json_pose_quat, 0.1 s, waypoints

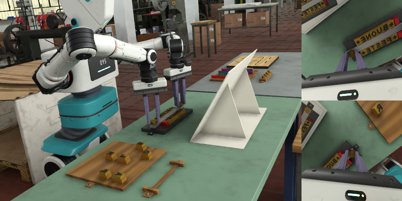R 392 -72 40, 0 0 -100, -88 -48 0, 27. L 425 161 39, 0 0 -100, -48 -88 0, 27. Camera 908 -1158 496, -41 86 -30, 91 40 -10
{"right": {"position": [0.392, -0.072, 0.040], "rotation": [0.000, -0.861, 0.508, -0.001], "gripper": 0.027}, "left": {"position": [0.425, 0.161, 0.039], "rotation": [0.001, 0.969, -0.245, -0.001], "gripper": 0.027}}

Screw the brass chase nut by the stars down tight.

{"right": {"rotation": [0.000, -0.751, 0.661, -0.001], "gripper": 0.038}, "left": {"position": [0.425, 0.162, 0.039], "rotation": [0.001, 0.910, -0.414, -0.001], "gripper": 0.038}}
